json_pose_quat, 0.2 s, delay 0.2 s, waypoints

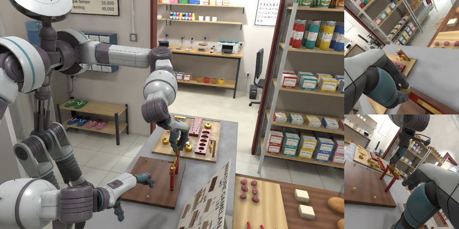R 620 -355 994, 22 43 -87, 37 79 49, 119, tips 21 -14 152, 30 130 154, 6 130 154. L 685 -23 1026, -4 12 -99, -50 -86 -9, 5, tips 21 -44 153, 34 -69 155, 9 -70 155. Base. Camera 909 -969 1620, -24 88 -41, 96 28 4
{"right": {"position": [0.620, -0.355, 0.994], "rotation": [0.060, 0.214, 0.944, 0.244], "gripper": 0.119, "thumb": [0.021, -0.014, 0.152], "index": [0.030, 0.130, 0.154], "middle": [0.006, 0.130, 0.154]}, "left": {"position": [0.685, -0.023, 1.026], "rotation": [0.053, -0.964, 0.258, 0.033], "gripper": 0.005, "thumb": [0.021, -0.044, 0.153], "index": [0.034, -0.069, 0.155], "middle": [0.009, -0.070, 0.155]}, "base": [0.000, 0.000, 0.000]}

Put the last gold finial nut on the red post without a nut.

{"right": {"middle": [0.006, 0.130, 0.155]}, "left": {"position": [0.686, -0.023, 1.025], "rotation": [0.054, -0.964, 0.258, 0.034], "gripper": 0.001, "thumb": [0.022, -0.046, 0.153], "index": [0.033, -0.067, 0.154], "middle": [0.009, -0.068, 0.154]}}
